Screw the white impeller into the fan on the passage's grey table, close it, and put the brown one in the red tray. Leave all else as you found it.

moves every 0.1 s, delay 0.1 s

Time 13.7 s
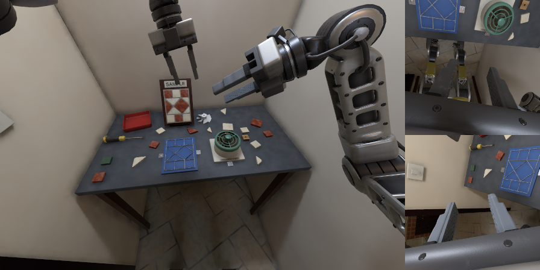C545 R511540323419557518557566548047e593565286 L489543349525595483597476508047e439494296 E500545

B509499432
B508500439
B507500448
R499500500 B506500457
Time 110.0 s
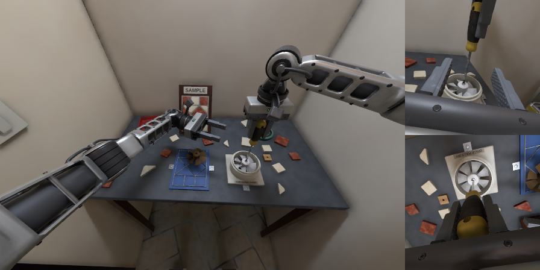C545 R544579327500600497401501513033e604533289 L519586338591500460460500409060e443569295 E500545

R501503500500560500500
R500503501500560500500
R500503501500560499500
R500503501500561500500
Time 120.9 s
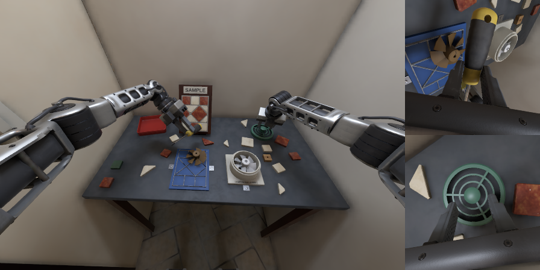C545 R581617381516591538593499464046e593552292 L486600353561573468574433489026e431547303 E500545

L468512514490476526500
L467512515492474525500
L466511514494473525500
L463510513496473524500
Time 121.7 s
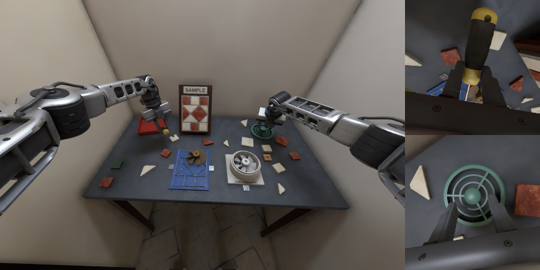C545 R581617381516591539593500464046e593552292 L455609364516598485577497564026e430539304 E500545

L447505503505469520500e479485496
L445504501507469519500
L443504500508469519500
L443504500510470518500
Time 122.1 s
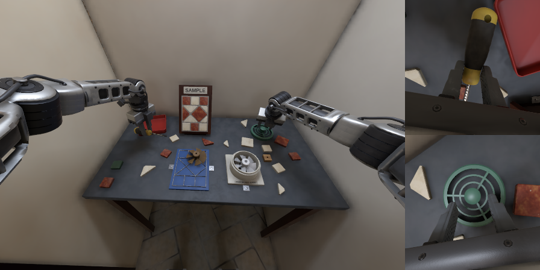C545 R581617381516591539593500464046e593552292 L432612365491599495540508591026e420534302 E500545

L447502500512472517500
L466501499508482510500
hold
R500500500
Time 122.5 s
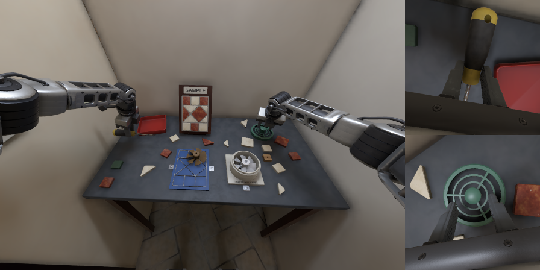C545 R581617381516591539593500464046e593552292 L414613365473596502507500600026e414531299 E500545

L501500500500500500500
hold
R500501500 L500502500
R502509503500500501500 L500514500
R503518506 L501528500
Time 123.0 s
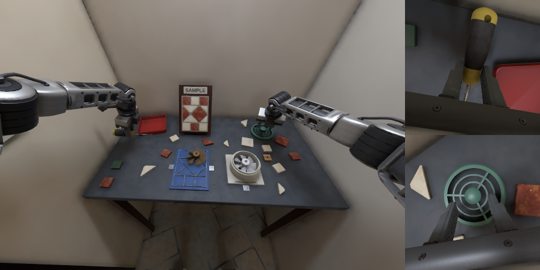C545 R581617381516591539593500464046e593552292 L414613365473596502507500600026e414532299 E500545

R503520507 L501534500
R502517506500501500460 L500531501
R501509504500501500460 L500522500
R500503501500500500460 L500513500500500501520
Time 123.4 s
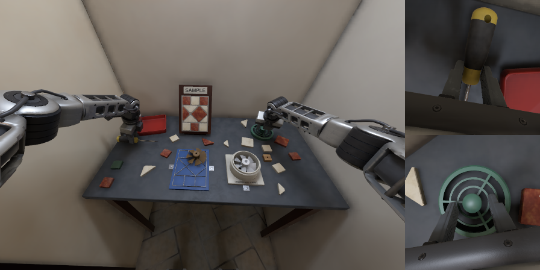C545 R582624384515591539593500463044e587555294 L414626365473596502507500600026e418541300 E500545

R500500500500500500490 L500505500
R501500500500500500490 L500502499500500500500
R501500500500500500490
R501497500 L499500500
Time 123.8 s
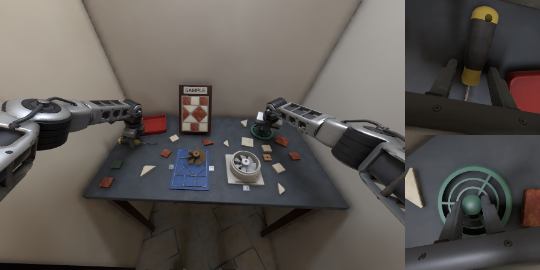C545 R582625384515591539593501463027e586556295 L414629365472596502507500600046e420543300 E500545

R500482500
R500465501 L500498500
R500457500 L501484500
R500459499 L500469500
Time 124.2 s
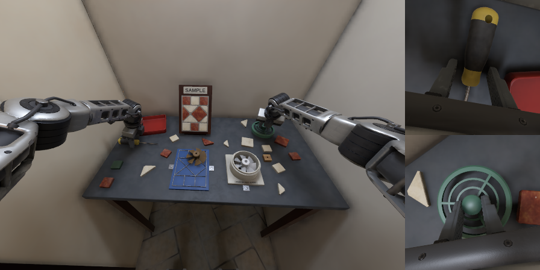C545 R582618384515591539593500463027e590552294 L414629365472596502507500600046e419543300 E500545

R500474500 L500461500
L500464500
L500478500
L500492500
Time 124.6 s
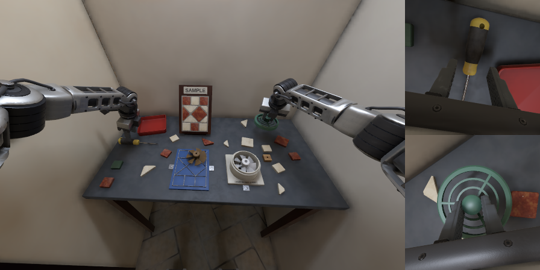C545 R582606384515591539593500463027e593548294 L414615365472596502507500600046e414533299 E500545

hold
hold
R488499481 L520500492501509499500
R476498463500499500500 L540498484503518499500e485489493
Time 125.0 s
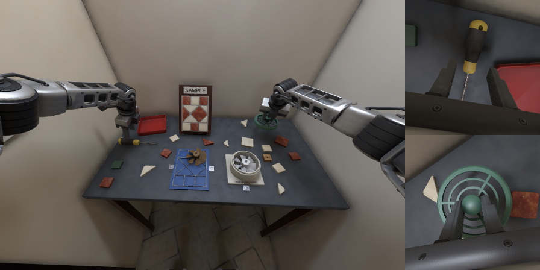C545 R582607384515591539593500463027e593548294 L414613365472596502507500600046e414532299 E500545

R471498454e528497481 L549495480504522500500e487487494
R470498454500499500500 L549496480504521500500e496486497
R470499455 L549498481504521501500e502487500
R470499455499499500500 L549497480504522501500
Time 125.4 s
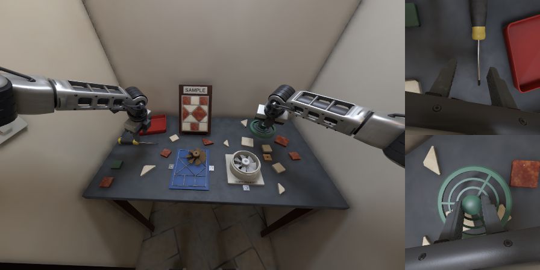C545 R571605367515591540593500464027e603547287 L432611357475596514535495594046e409526297 E500545

R470499455 L549496480504522502500
R470499455 L548497480504521503500
R471499455500499500500 L548497481505521504500
R471499455 L548497481505521504500e524493509
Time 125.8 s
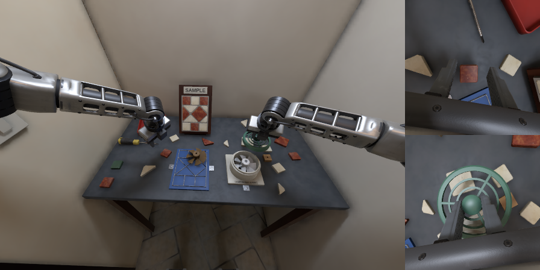C545 R558605348514591539594500465027e607548283 L453610349478594528563491577046e413522299 E500545

R470499455499499500500 L548497480505521505500e530493510
R472498459 L548496481505520506500
R483499474 L548496481505520507500
L548497481505520507500
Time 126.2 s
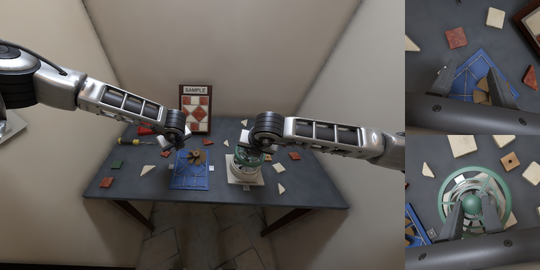C545 R546604330514591539594500467027e606550283 L474608341482589541584492554046e425520303 E500545

L546499483505518507500e541499506
R500500501 L540502487505516507500e540501504
L524513500504511505500e527510503
L508523511502505502500e513516502
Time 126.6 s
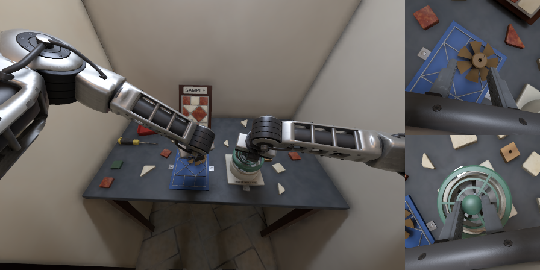C545 R545604327514591539594500467027e605551283 L493608334485584552596499529046e442520305 E500545

L500519511
L500507504500501500500
hold
L500499500500500500500
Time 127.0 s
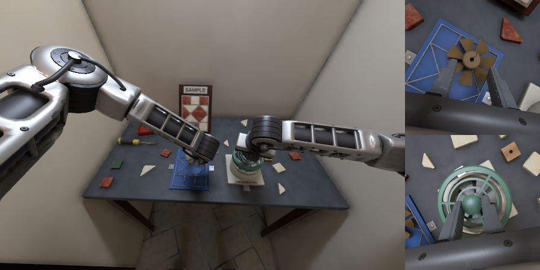C545 R545604327514591539594500467027e605551283 L495614337486583554597500524046e446524306 E500545

R500502500 L499500500
R500508499
R499514499501499501500
R499516499
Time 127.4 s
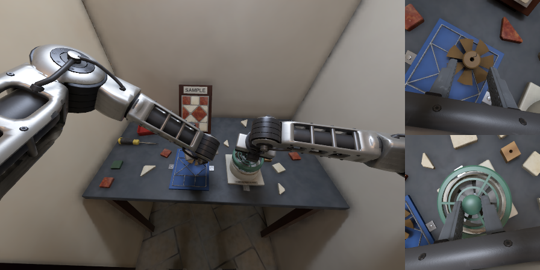C545 R545606327514591539594500467027e605551283 L495614337486583554597500524046e446524306 E500545

R500515499
R500513499
R500514499
R500518499
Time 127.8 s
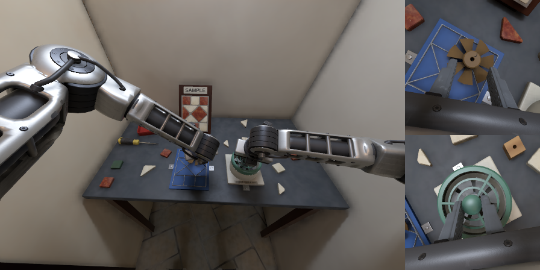C545 R544610327513590541595501467027e605554283 L495614337486583555597500524046e446524306 E500545

R500522499
R500522500
hold
hold
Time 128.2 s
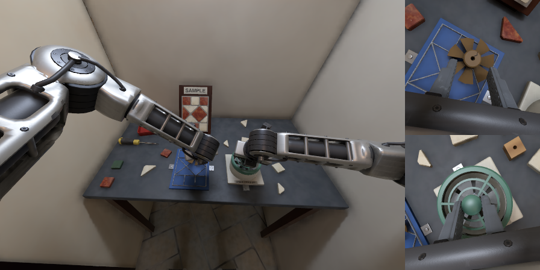C545 R544611328514589543594501467027e605555283 L495614337486583555597500524046e446525307 E500545

R500515499
R500509499
R500504499
R500499500e500494502
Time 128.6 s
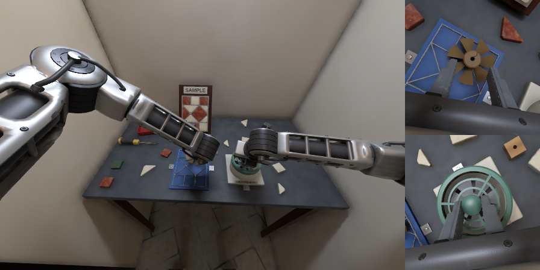C545 R544611327514590542595501467027e605554282 L495614337486583555597500524046e446524306 E500545

R500498500
hold
hold
R500499500 L498509506
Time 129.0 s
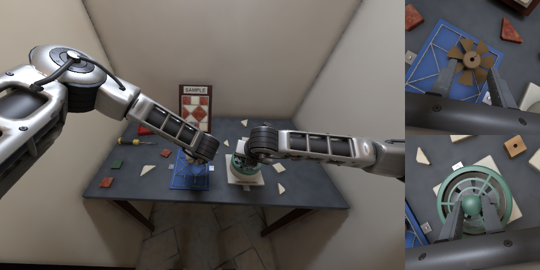C545 R544611327513591540595501468027e605553282 L495614337486583554597500524046e446524306 E500545

R500500500499501500519 L497517511500499500500
L496519512e497519501
R500502499500500500500 L497515510e493521500
R500501499 L498509506e495515500
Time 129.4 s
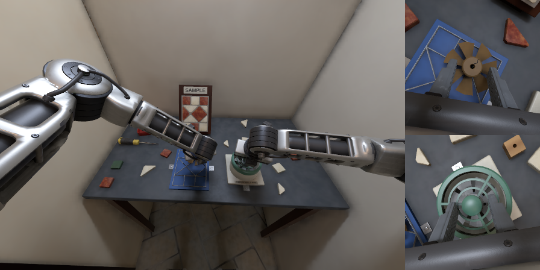C545 R544611327513591539594500467046e605553283 L494621341486583554597500525046e445529306 E500545

hold
hold
R500501500 L500500500500500500460
L500500500500500500460
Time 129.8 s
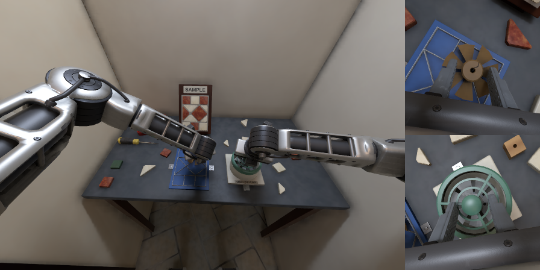C545 R544610327513591540595501468046e605553283 L493621342486583554597500525046e444532306 E500545

L500500500500500500460
L500500500500500500490
R499498499 L500500500500500500490
R497483494 L500500500500500500490
R495467491500501501500 L500498500
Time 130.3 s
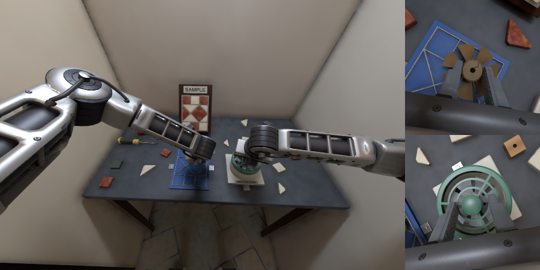C545 R544610327513591540595500467046e605553283 L493621342486583554597500525031e444532306 E500545

R493464501501505502500 L500485500
R491469516501508503500 L501471500
R488475529501510504500 L501464501
R488478537501512505500e480490518 L499467501
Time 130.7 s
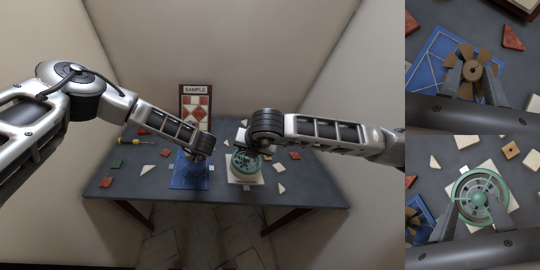C545 R541596328513591540592504462046e603549286 L494615342486583554597500525031e443528306 E500545

R487479541502513506500 L500479500
R488480539502512506500
R492488523501508504500 L500500500
R497495508501503501500
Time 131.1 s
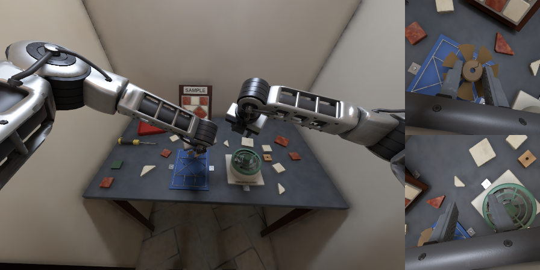C545 R536588344513591539583511446046e595546293 L494606342486583554597500525031e441523305 E500545

hold
hold
L483501514
L467502527
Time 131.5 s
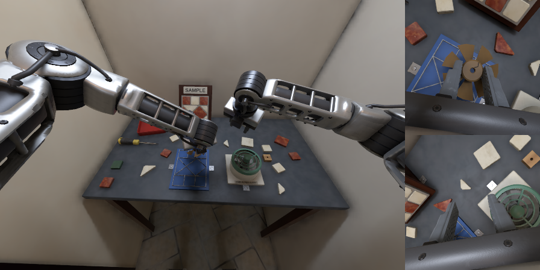C545 R535587346513591539582512444046e593545294 L494606342486583554597500525031e441523305 E500545

L459502533e472497496
L460502532
R501500500 L461502532
L460503531500499500500e473510494
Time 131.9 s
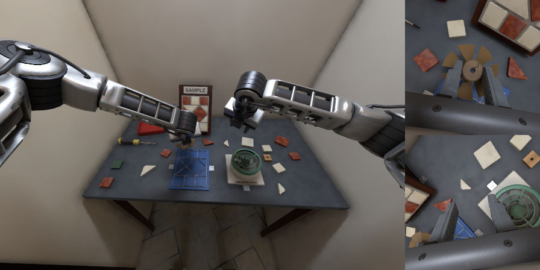C545 R535587346513591540582513444046e593546294 L478607354486583554597500525031e430522304 E500545

L460502531e473513493
L460502532e480508494
L461502532
L461502532
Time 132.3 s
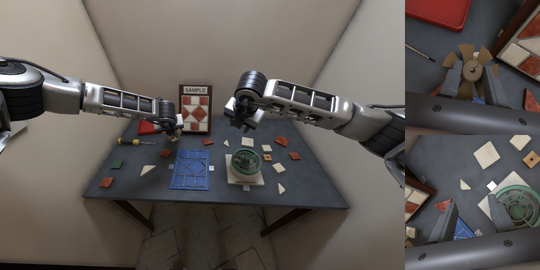C545 R536587346513591540582513444046e593545294 L461608368486583554597500526031e420526301 E500545

L461502532
L461502532
L462502532
L461502532500499500500
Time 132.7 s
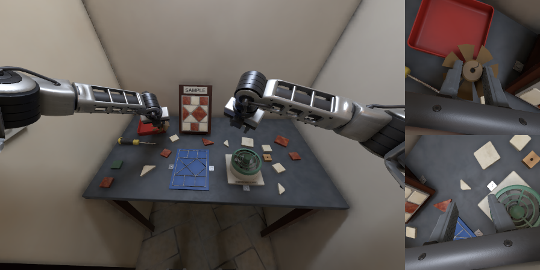C545 R535587346513591540582513444046e593545294 L445609381486583554597500526031e416529300 E500545

L461502533
L464502531
L478501519
L492500507
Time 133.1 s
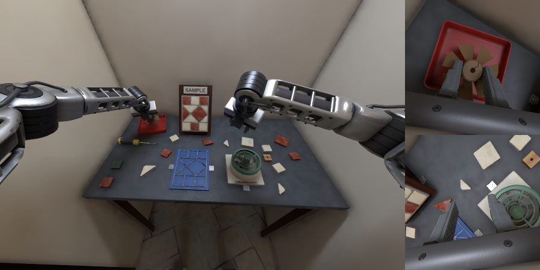C545 R535587346513591540582512444046e593545294 L428610395485583553596500527031e419537301 E500545

R500500500
hold
hold
hold
L506511502501501500500
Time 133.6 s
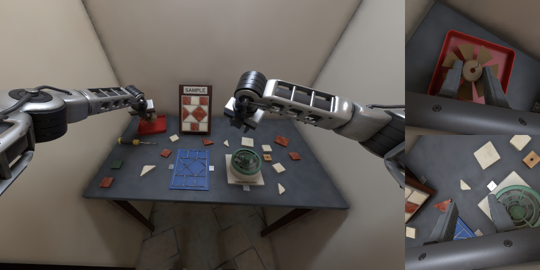C545 R535587346513591539582512444046e593545294 L426610397485583554596500527031e420539301 E500545

L510523504
L508529503500501501500
L502526502
L500520500
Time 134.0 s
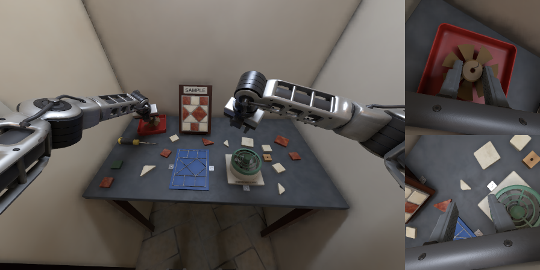C545 R535587346513591539582512444046e593545294 L429618398485583554597500526031e426545302 E500545

L500513500500500500515
L500505500
L501502500
hold
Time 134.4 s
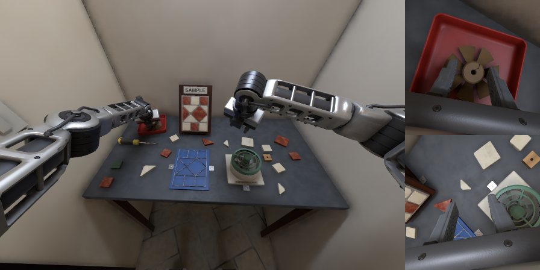C545 R535587346513591539582513444046e593545294 L429624398485583554597501525046e431551302 E500545

L501498499
L502489494
L503480488
L503476484
